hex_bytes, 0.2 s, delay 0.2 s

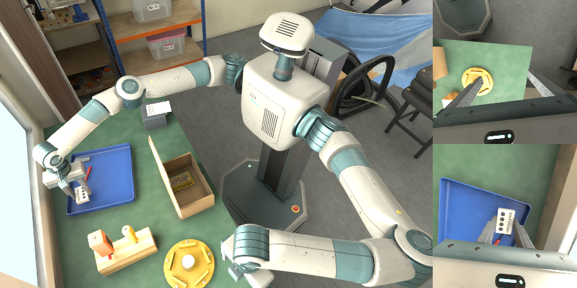R -542 959 515, 0 100 0, -92 0 -40, 44. L 63 815 181, 0 100 0, 63 0 -78, 128. Base. Camera 1815, -1 78 62, 100 1 0

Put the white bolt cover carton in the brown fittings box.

75B63A7B98187F3639AD7800800800800800800000800800800
